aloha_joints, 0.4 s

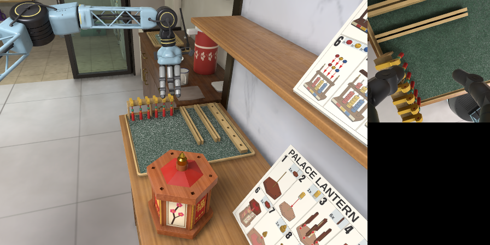R joints -33 71 -81 69 63 83 103, 892 -37 1004, 3 -14 -99, -73 -68 7, 75, tips 0 -50 176, 30 124 157, 0 48 178, -30 123 158. Torso joints 477. Base. Camera 174 -806 1533, 59 57 -57, 71 -70 3
[-0.582, 1.236, -1.410, 1.207, 1.105, 1.447, 1.802, 0.50, 0.000, -0.050, 0.176, 0.030, 0.124, 0.157, 0.000, 0.048, 0.178, -0.030, 0.123, 0.158, 0.477, 0.000, 0.000, 0.000]

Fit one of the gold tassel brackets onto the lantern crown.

[-0.605, 1.287, -1.352, 1.102, 1.147, 1.348, 1.645, 0.50, 0.000, -0.050, 0.176, 0.030, 0.124, 0.158, 0.000, 0.048, 0.178, -0.030, 0.125, 0.157, 0.477, 0.000, 0.000, 0.000]
